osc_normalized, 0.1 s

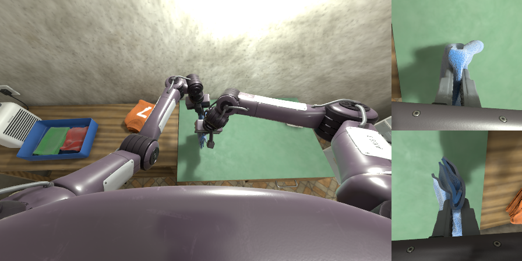R 466 -35 228, 21 21 -96, -5 98 20, 10. L 587 -29 229, 6 -17 -98, 0 -98 17, 9. Base. Head 0 60. Camera 124 -2 854, 49 0 -87, 0 -100 0

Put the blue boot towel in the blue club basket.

[0.000, 0.000, 0.000, 0.000, 0.000, 0.000, 0.90, 0.000, 0.000, 0.000, 0.000, 0.000, 0.000, 0.91, -0.012, 0.182, 0.006, 0.000, 0.000]
